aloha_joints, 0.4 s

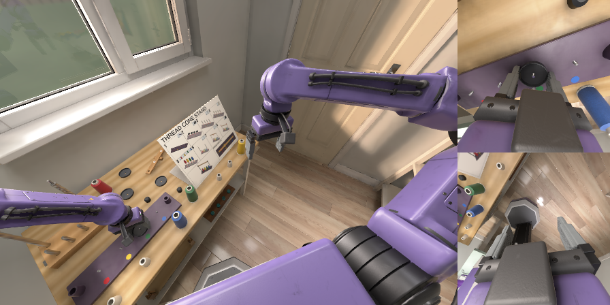R joints 157 56 44 122 -22 -104 84, 390 -230 342, 0 0 -100, 0 -100 0, 94. L joints 129 27 9 120 -64 -30 69, 400 264 34, -1 0 -100, 13 -99 0, 57. Torso joints 742. Base. Camera 124 -24 695, 62 -21 -76, -31 -95 0
[2.256, 0.463, 0.164, 2.092, -1.110, -0.515, 1.205, 0.60, 2.744, 0.974, 0.768, 2.137, -0.389, -1.820, 1.461, 1.00, 0.742, 0.000, 0.000, 0.000]

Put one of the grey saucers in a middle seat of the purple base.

[2.255, 0.463, 0.164, 2.092, -1.111, -0.513, 1.205, 0.72, 2.744, 0.974, 0.768, 2.137, -0.388, -1.820, 1.461, 1.00, 0.743, 0.000, 0.000, 0.000]
